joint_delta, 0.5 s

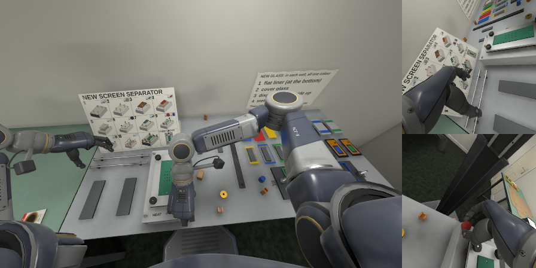R joints 7 84 -100 106 118 -74 -81, 193 23 113, 0 -1 -100, -99 12 0, 18, tips 15 29 124, 24 61 125, 6 62 125, -10 42 57, -22 42 51. L joints 85 55 -56 101 85 -99 -44, 393 360 172, 0 0 -100, -65 76 0, 86, tips 15 4 125, 23 -97 126, 7 -97 125, -10 -40 66, -22 -39 60. Torso joints 567. Base. Head -6 52. Camera 108 -6 622, 62 -6 -78, -10 -99 0

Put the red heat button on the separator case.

R529523503542473626692485t502517494i498491497m500492496r500500500l501500500 L500501501500501500501499t500500500i500500500m500501500r500500500l500500500 B500500500
